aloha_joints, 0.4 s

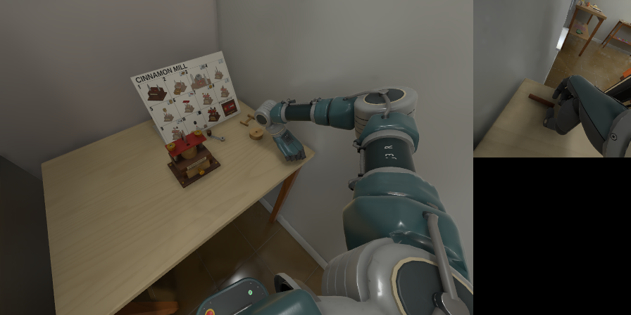R joints 90 54 -117 80 86 -104 -161, 463 -436 7, 8 -33 -94, -97 -23 0, 11, tips 18 28 106, 17 66 107, 6 43 74, -10 40 66, -22 39 60. Torso joints 677. Base. Camera 124 -35 554, 59 -25 -77, -40 -92 0
[1.576, 0.944, -2.050, 1.393, 1.503, -1.810, -2.808, 0.12, 0.018, 0.028, 0.106, 0.017, 0.066, 0.107, 0.006, 0.043, 0.074, -0.010, 0.040, 0.066, -0.022, 0.039, 0.060, 0.677, 0.000, 0.000, 0.000]

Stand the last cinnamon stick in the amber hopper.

[1.552, 0.933, -2.049, 1.377, 1.498, -1.791, -2.808, 0.12, 0.017, 0.028, 0.106, 0.017, 0.066, 0.107, 0.006, 0.043, 0.075, -0.010, 0.040, 0.066, -0.022, 0.039, 0.060, 0.677, 0.000, 0.000, 0.000]
